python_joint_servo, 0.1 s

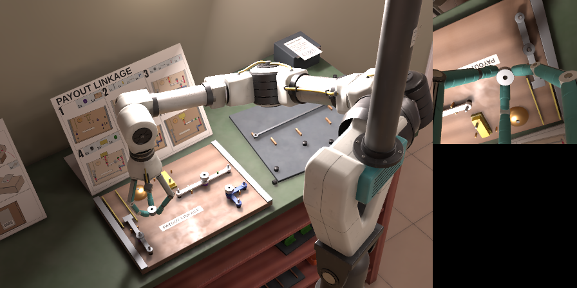R joints 67 8 -73 76 -116 97 -139, 509 107 101, -1 0 -100, 93 37 -1, 19, tips 0 -16 199, 14 8 199, -13 8 199. Torso joints 469. Base. Camera -371 800 1395, 49 -53 -70, -76 -65 -4
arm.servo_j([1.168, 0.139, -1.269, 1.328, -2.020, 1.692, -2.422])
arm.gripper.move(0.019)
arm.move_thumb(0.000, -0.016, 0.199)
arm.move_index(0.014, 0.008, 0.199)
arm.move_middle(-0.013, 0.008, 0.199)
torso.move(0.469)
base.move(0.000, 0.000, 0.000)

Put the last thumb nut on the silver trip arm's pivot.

arm.servo_j([1.179, 0.029, -1.308, 1.191, -2.034, 1.640, -2.582])
arm.gripper.move(0.004)
arm.move_thumb(0.000, -0.007, 0.196)
arm.move_index(0.000, 0.000, 0.194)
arm.move_middle(0.001, 0.000, 0.194)
